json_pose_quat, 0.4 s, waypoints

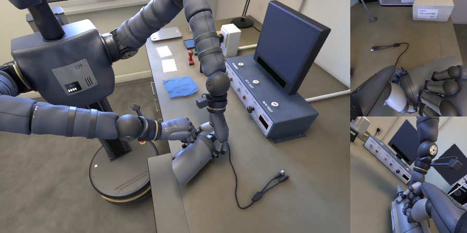R 528 246 85, 19 38 -90, 22 88 42, 1, tips 16 35 124, 16 59 125, 7 44 70, -10 40 62, -21 40 56. L 556 282 50, -24 -47 -85, -91 -20 37, 77, tips 15 -4 125, 21 -96 125, 4 -96 125, -13 -90 122, -27 -92 108. Camera 831 40 607, -59 31 -74, 52 85 -6
{"right": {"position": [0.528, 0.246, 0.085], "rotation": [0.070, 0.126, 0.968, 0.207], "gripper": 0.001, "thumb": [0.016, 0.035, 0.124], "index": [0.016, 0.059, 0.125], "middle": [0.007, 0.044, 0.070], "ring": [-0.010, 0.040, 0.062], "little": [-0.021, 0.040, 0.056]}, "left": {"position": [0.556, 0.282, 0.050], "rotation": [0.272, 0.772, -0.572, 0.045], "gripper": 0.077, "thumb": [0.015, -0.004, 0.125], "index": [0.021, -0.096, 0.125], "middle": [0.004, -0.096, 0.125], "ring": [-0.013, -0.090, 0.122], "little": [-0.027, -0.092, 0.108]}}

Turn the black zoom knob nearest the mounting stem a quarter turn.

{"right": {"position": [0.527, 0.246, 0.084], "rotation": [0.066, 0.158, 0.958, 0.232], "gripper": 0.000, "thumb": [0.016, 0.050, 0.119], "index": [0.019, 0.044, 0.120], "middle": [0.007, 0.044, 0.065], "ring": [-0.010, 0.041, 0.057], "little": [-0.021, 0.040, 0.053]}, "left": {"position": [0.556, 0.282, 0.051], "rotation": [0.273, 0.772, -0.572, 0.045], "gripper": 0.062, "thumb": [0.018, -0.040, 0.121], "index": [0.021, -0.072, 0.125], "middle": [0.004, -0.083, 0.124], "little": [-0.027, -0.092, 0.109]}}
